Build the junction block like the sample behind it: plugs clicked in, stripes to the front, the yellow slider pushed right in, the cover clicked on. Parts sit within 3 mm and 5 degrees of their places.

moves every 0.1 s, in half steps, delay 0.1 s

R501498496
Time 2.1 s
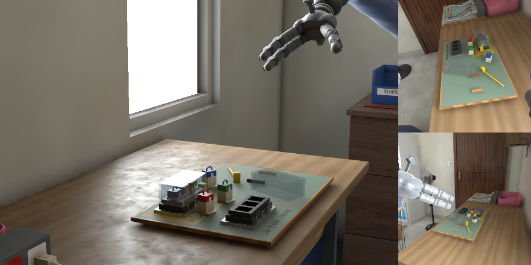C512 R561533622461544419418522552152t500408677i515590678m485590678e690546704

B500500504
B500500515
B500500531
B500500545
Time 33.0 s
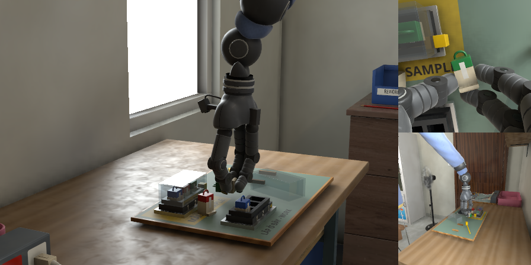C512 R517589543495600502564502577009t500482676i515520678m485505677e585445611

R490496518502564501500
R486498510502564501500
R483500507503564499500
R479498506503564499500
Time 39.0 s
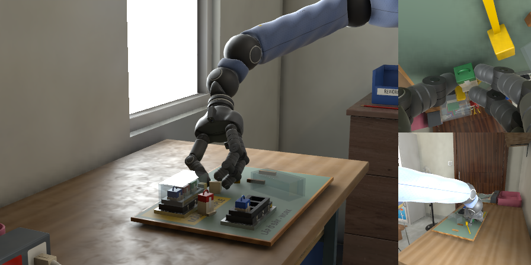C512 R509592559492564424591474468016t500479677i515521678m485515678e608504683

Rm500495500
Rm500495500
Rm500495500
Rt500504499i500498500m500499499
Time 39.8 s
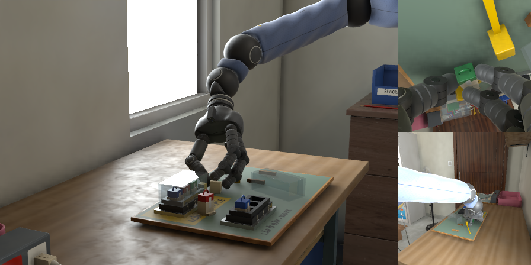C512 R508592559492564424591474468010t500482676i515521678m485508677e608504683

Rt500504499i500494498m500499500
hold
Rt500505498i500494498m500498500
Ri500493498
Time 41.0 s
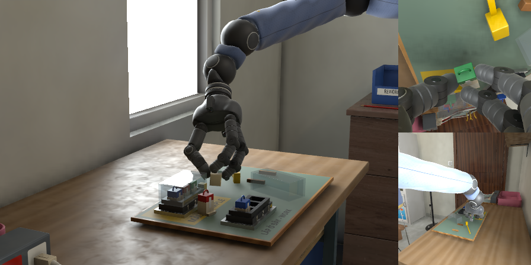C512 R508586559495571430593478472009t500482677i515520678m485506677e605497680

R493488496546472506500i500492497m500499499
R495490496552470508500t500507497m500498499
R495492496554468509500i500491497e447382362
R495494496553468511500e454390353
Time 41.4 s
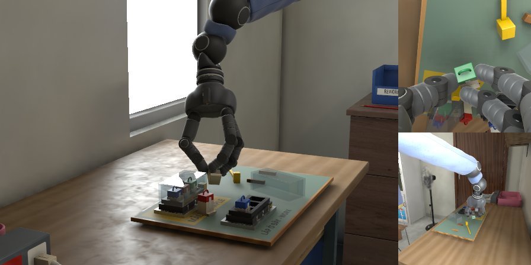C512 R507585560502589455598490485008t500482676i515521678m485505676e595475661

R495494496553468512500
R497496497552470514500
R499496496550470520500
R499498496548470526500
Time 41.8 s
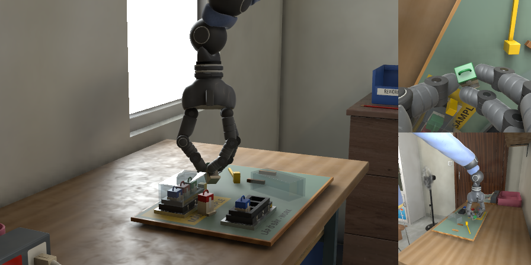C512 R506585560500599490600501506007t500483676i515521678m485504676e588454634

R499498497547470530500
R501500498545468531500e489476417
R501500496545468531500
R501502498542468532500e489490421
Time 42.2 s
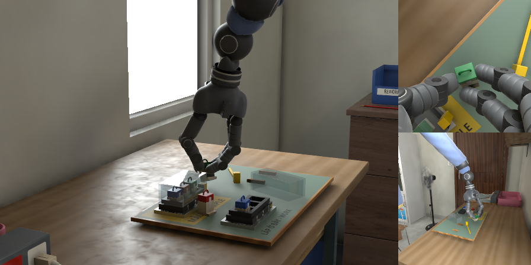C512 R505585561479596519594515530007t500483676i515521678m485504676e586443613

R501504496538472531500e485510441
R501506496535474528500e475540473
R501508496529480522500e473546481
R501510498520486515500
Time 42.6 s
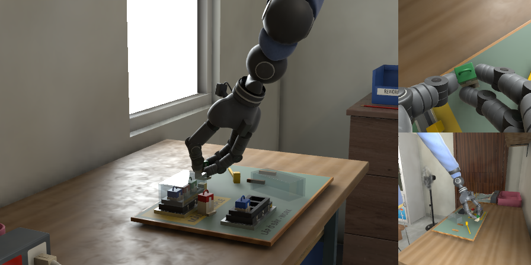C512 R504585561455582536582522553007t500483676i515521678m485504676e584444603

R501508498512492510500
R503506497507496504500i500490497
R503504499
R503502499
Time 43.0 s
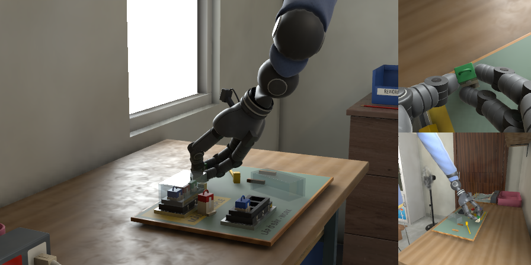C512 R504587561449576540578522559007t500483676i515521678m485504676e581448599

hold
hold
hold
R501500498499500497500
R499502497499500496500
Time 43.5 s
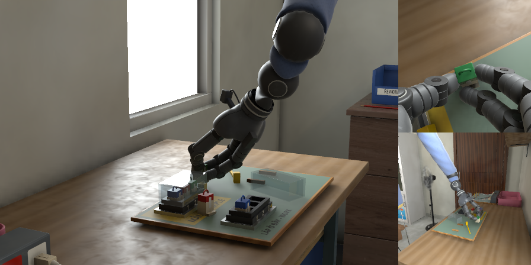C512 R504588561449576540578522559007t500483676i515521678m485504676e581448598

R498504499500500494500
R499504497498500493500t500504499i500492498
Rt500501500i500497499
Rt500499500i500501500m500501500
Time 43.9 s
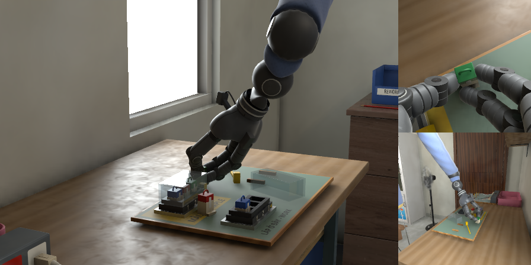C512 R503589561452579539579519558008t500482676i515521678m485504676e581449599

Rt500498500i500502500m500503500
Rt500497499i500503499m500504500
Rt500496499i500504499m500505500
Rt500491500i500508500m500518502
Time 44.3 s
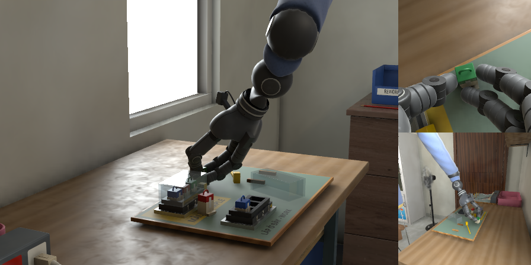C512 R503589561452579538579519558013t500480676i515523678m485507676e581449600

Rt500493501i500505501m500518502
Ri500501501m500515502
Ri500498500m500508501
hold
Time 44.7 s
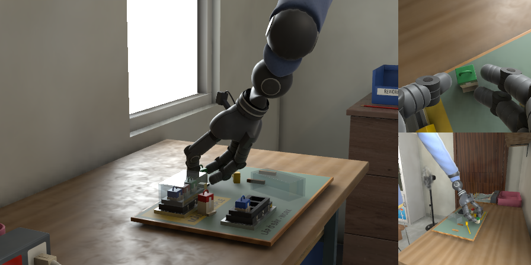C512 R503589561452579538579519558031t500472677i515528679m485524678e581449600

hold
R503494499500502500500t500496500i500504500m500505500
R503490497496506501500i500504500
R503486497487516500500
R501482496479528502500
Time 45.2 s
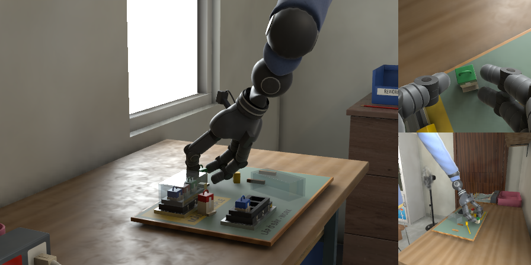C512 R503588561453579538580520557037t500470677i515529678m485529678e581449600

R499480497470540501500
R496478501464550501500
R493480502458558499500
R492482504456562499500e502532568
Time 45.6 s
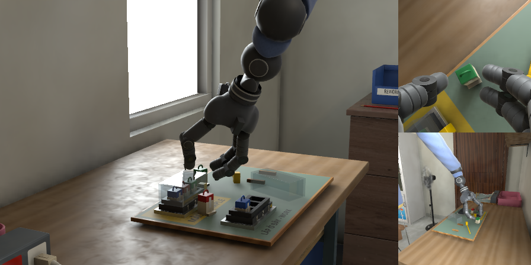C512 R503585561462586533591529528040t500468677i515531678m485530678e582451610

R492482506459566496500e501534557
R491480503464568495500e499538550
R491482501467568492500e497530535
R491482503469568490500e500510519
